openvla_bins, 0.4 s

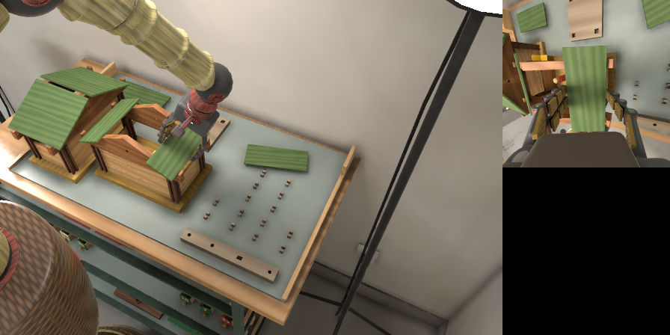R -186 -59 1129, -38 43 82, 81 59 7, 82. Base. Camera 1025, 0 -63 -77

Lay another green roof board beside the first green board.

128 128 128 128 128 128 182 128 128 128
